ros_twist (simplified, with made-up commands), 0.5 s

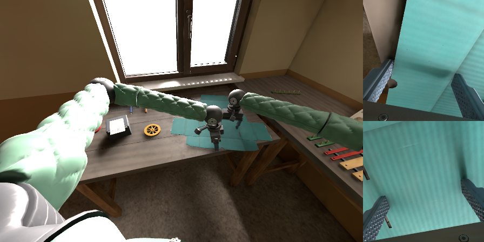R 797 -78 15, 0 0 -100, -20 98 0, 100. L 648 -15 16, 11 -20 -97, 96 28 5, 82. Base. Head 17 42. Camera 138 24 608, 71 22 -67, 29 -96 0

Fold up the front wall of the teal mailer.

right_twist: {linear: {x: 0.001, y: 0.000, z: -0.001}, angular: {x: 0.00, y: 0.00, z: 0.00}}
right_gripper: {position: 0.100}
left_twist: {linear: {x: 0.003, y: -0.007, z: 0.009}, angular: {x: -0.11, y: -0.14, z: -0.22}}
left_gripper: {position: 0.080}
cmd_vel: {linear: {x: 0.000, y: 0.000}, angular: {z: 0.000}}
head: {pan: 0.00, tilt: 0.00}
